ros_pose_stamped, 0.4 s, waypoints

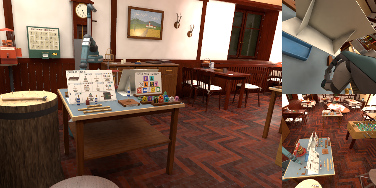R 184 -646 828, 0 0 -100, 17 -99 0, 9, tips 18 30 106, 18 63 108, 6 44 68. Base. Camera 1008 -2580 1311, -11 96 -25, 99 13 5
pose: {position: {x: 0.1841, y: -0.6457, z: 0.8276}, orientation: {x: 0.996, y: 0.084, z: 0.000, w: 0.002}}
gripper: {position: 0.0086}
thumb: {thumb_x: 0.0178, thumb_y: 0.0297, thumb_z: 0.1064}
index: {index_x: 0.0177, index_y: 0.0630, index_z: 0.1082}
middle: {middle_x: 0.0064, middle_y: 0.0436, middle_z: 0.0679}
base: {forward: 0.0000, left: 0.0000, turn_left: 0.000}

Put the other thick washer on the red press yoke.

pose: {position: {x: 0.2152, y: -0.6177, z: 0.9160}, orientation: {x: 0.994, y: 0.113, z: 0.002, w: -0.001}}
gripper: {position: 0.0000}
thumb: {thumb_x: 0.0174, thumb_y: 0.0345, thumb_z: 0.1043}
index: {index_x: 0.0188, index_y: 0.0568, index_z: 0.1055}
middle: {middle_x: 0.0064, middle_y: 0.0436, middle_z: 0.0641}
